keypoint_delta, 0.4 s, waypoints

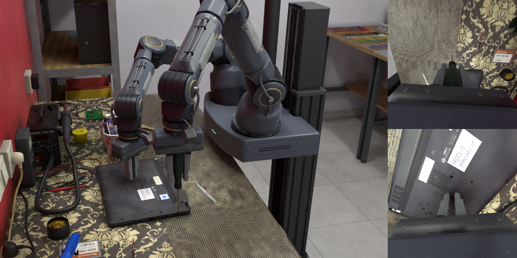R -184 703 1233, 0 100 0, -62 0 -79, 10. L -34 553 962, 0 100 0, -97 0 -24, 26. Base. Camera 747, 0 41 91, 100 -1 0

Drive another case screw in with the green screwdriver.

R494500504496500497504500502 L500500500526500506475500494 B500500500
